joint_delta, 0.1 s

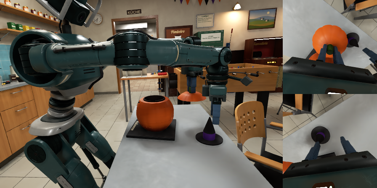R joints 91 18 -99 52 -83 84 -132, 610 -151 121, 0 2 -100, -25 -97 -2, 68. L joints 99 8 -102 59 -77 86 -113, 570 44 177, 1 1 -100, 31 -95 0, 21. Torso joints 361. Base. Camera 410 -699 350, -10 97 -24, 99 9 -6

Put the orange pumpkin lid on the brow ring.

L540535514618515513617492 B500500500
